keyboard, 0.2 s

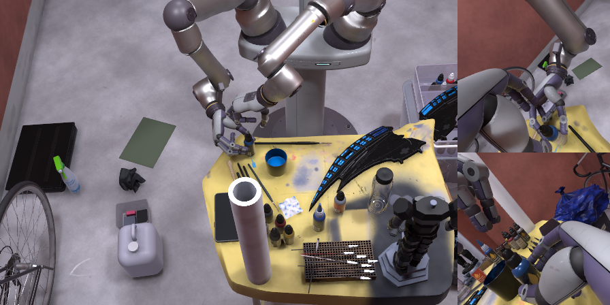R -99 1375 967, 84 25 -47, -48 -5 -88, 30, tips 17 26 137, 24 73 139, 6 72 139, -11 28 71. L -77 1265 975, 0 100 -1, 95 0 -30, 60, tips 16 -13 137, 26 -89 138, 5 -90 137, -11 -30 88. Camera 1423, -9 82 56, 99 11 0

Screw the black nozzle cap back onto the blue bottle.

R> z18 thumb 0 -8 -1 index 1 11 -1 middle 0 10 -1 ring 0 1 12 L> d15 r23 w15
